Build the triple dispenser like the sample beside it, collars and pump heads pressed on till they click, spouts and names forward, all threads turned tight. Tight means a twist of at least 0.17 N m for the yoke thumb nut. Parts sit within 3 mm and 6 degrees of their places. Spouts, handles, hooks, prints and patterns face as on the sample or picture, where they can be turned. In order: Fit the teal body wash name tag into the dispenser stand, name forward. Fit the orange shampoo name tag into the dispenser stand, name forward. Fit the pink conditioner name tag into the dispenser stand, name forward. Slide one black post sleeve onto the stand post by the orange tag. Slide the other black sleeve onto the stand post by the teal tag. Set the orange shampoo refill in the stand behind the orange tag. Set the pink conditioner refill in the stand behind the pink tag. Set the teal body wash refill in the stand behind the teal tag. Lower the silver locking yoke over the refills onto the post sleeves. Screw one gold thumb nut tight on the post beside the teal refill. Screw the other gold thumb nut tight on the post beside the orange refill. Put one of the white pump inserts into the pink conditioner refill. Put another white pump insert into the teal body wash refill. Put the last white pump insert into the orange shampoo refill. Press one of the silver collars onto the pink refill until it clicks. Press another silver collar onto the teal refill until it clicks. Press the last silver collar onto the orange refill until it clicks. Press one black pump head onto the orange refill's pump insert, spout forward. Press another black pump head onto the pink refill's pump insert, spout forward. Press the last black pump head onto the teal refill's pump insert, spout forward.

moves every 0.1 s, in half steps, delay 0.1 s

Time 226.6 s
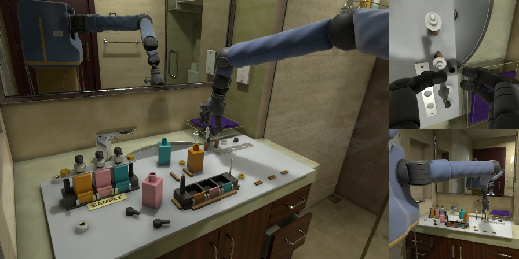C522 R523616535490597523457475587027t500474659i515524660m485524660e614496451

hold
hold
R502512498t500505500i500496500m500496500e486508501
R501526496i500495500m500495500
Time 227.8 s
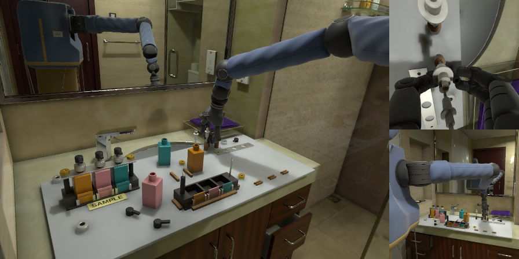C522 R523627535489597523457474586005t500484659i515512660m485512660e612501451

Rt500498500i500495500m500499500
Rt500501499i500499499m500499499
Rt500504497i500498498m500497498
Ri500499498
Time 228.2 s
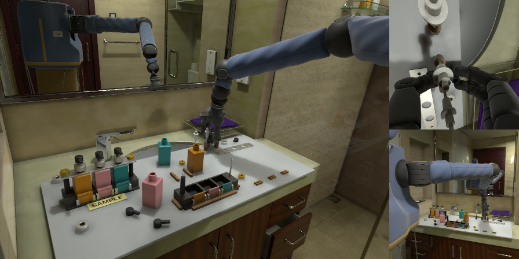C522 R523627535489597523457474586004t500484658i515510660m485511660e612501451

hold
Rt500504498i500497499
hold
Rt500504498m500497498
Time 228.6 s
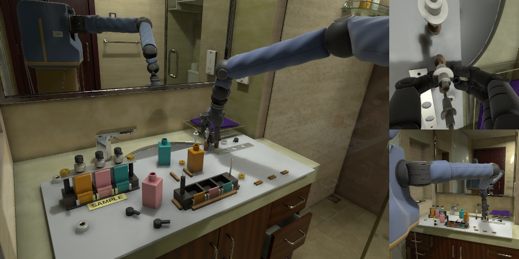C522 R523627535489597523457474586003t500485658i515510660m485511660e612501451

Rm500496498
R502486498t500505498
R502466498
R500434498498500500500e496472499
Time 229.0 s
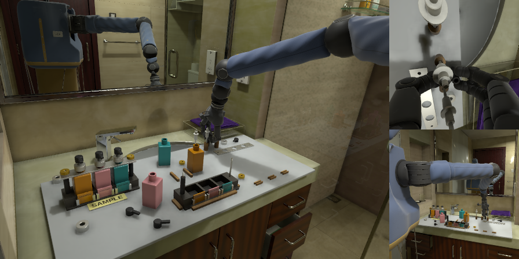C522 R523625535489597524457474586002t500486658i515510660m485510659e613500451

R499400496496498499500e493452497
R500378490495496497500
R503376477495496497500t500505497i500496498
R509398451495496495500t500506497m500495498
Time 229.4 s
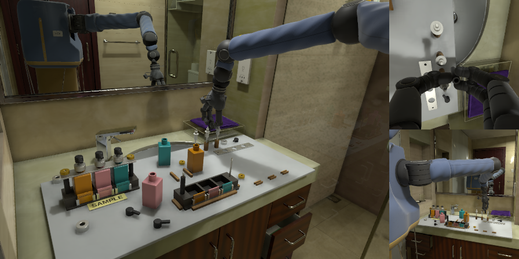C522 R523603533490597521455477586002t500486658i515509660m485510659e616488450

R516424417495496495500e537460491
R519456390493494495500e547474490
R522480375493494495500e553490491
R523498371491494494500e545502493
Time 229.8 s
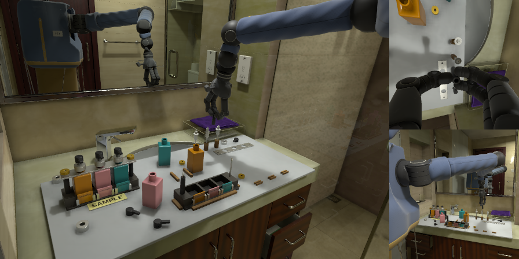C522 R528592513492598517451481585001t500486658i515509659m485510660e628482448

R521504371491496494500e543500491
R521506371491496496500e541504492
R522506369491494496500e539506492
R523504371491494496500e535508493
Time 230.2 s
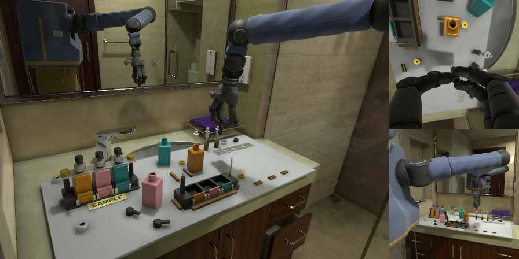C522 R533593487494599513447486584001t500486658i515509659m485510660e638481446

R522506369491494496500e533510493
R522506375493496495500e527510494
R519506384493496497500e521506494
R516506407493498497500
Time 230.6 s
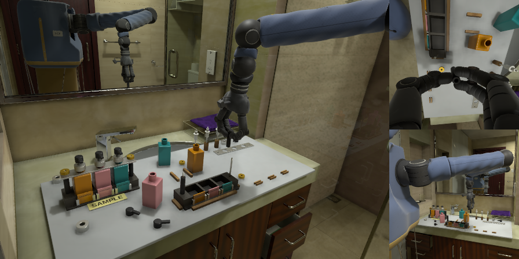C522 R537595462496599509444490582001t500486658i515509659m485510660e644482444

R511504433
R505500462
hold
R501498494
